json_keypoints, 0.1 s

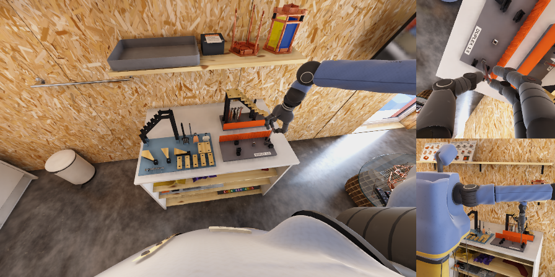R 652 -489 187, 11 0 -99, 90 43 9, 14, tips 0 -15 174, 15 24 178, -15 18 175. Head -9 52. Camera 130 -20 840, 61 -9 -79, -15 -99 -1
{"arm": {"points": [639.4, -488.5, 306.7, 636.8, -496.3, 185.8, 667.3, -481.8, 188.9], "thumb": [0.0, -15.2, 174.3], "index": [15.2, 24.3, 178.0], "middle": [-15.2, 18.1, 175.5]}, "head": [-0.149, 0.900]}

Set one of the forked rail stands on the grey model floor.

{"arm": {"points": [639.9, -488.6, 300.9, 643.5, -493.4, 180.7, 661.5, -484.8, 182.5], "thumb": [0.0, -9.2, 172.3], "index": [15.2, 24.6, 178.1], "middle": [-15.2, 9.2, 172.0]}, "head": [-0.148, 0.900]}
